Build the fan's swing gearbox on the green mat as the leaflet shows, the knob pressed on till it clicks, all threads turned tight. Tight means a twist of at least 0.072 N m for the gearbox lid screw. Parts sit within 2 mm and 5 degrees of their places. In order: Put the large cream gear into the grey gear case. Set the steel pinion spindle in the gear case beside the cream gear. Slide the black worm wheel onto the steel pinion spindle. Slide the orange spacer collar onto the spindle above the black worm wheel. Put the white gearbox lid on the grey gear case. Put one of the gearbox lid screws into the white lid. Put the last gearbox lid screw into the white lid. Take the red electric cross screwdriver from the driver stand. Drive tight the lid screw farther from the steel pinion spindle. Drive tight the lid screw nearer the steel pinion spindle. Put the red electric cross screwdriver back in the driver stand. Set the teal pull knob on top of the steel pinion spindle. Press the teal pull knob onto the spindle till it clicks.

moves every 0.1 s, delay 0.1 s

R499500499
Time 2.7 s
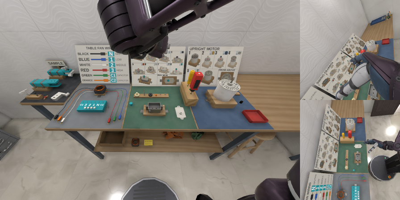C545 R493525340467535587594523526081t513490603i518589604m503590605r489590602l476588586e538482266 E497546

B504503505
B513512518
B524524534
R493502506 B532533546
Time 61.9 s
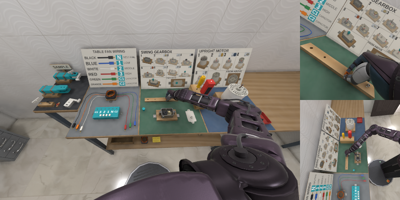C552 R525649368473596505491493599001t513529605i513549606m505537557r492535551l482534546e579583295 E483552

R500495499
R500487499i501492498
R499472498t500509498m500500499r500500499l500500499
R498461495t500508498i501493498
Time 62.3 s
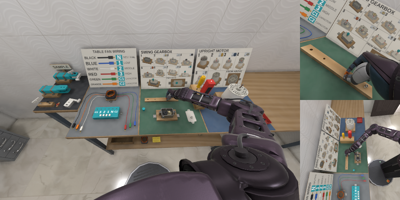C552 R526646367473596505491493599001t513529605i513549606m505537557r492535551l482534546e580582294 E483552

R496458486500497500500
R495464476500493499500t501507498r500500501l500500501e518475492
R493476464500487500500t501508498
R491488456499483500500i501491497
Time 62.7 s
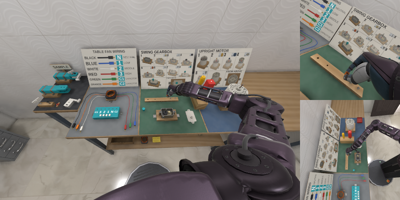C552 R524630361474596504485492598001t512529605i513549606m505537556r492535550l482534546e586574292 E483552

R490497453499483500500t501509497r500500499l500500499
R491500455499484500500t502510497i502490497m500500499
R492501465500488500500r500501498
R495501477499492500500t501510497m500500498l501501499
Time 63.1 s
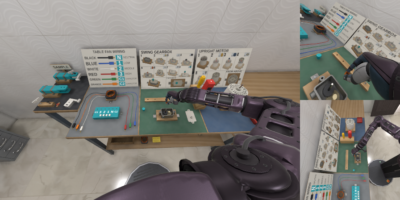C552 R521629343474596497463493593001t513529605i513549606m505537556r492535550l482534545e593568286 E483552

R497501489499496500500t501509497i501491497
Rt500507498i500493498m500501500
Rm500500501r500500501l500499501
Ri501493498m500500502r500499501
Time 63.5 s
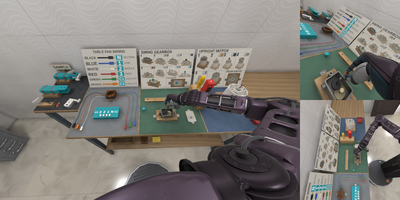C552 R520629339474596495458493591002t513529605i513549606m505537555r492536549l482535544e594567284 E483552

hold
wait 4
R499500498
R498500496501500501500
R498500494
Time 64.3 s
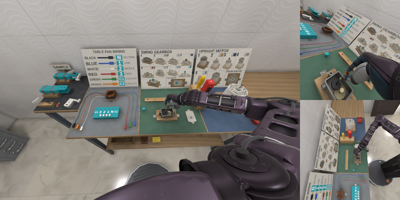C552 R520629339474596495458493591002t513529605i513549606m505537557r492535550l482534545e594567284 E483552

R498500494
R498501494
R498501494501500500500
R498501494
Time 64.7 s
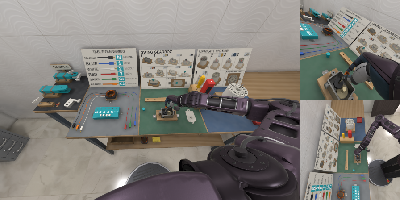C552 R519629337473596496458492591002t513529605i513549606m505537557r492535550l482534545e595567284 E483552

R499502494
R499502496
R499503498
R498503499
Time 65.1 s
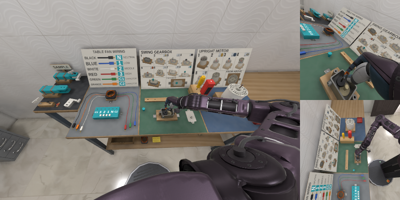C552 R519630335473596497459491591002t513529605i513549606m505537557r492535550l482534545e595567283 E483552

R499503499
R499504500
R499505500
R499505500
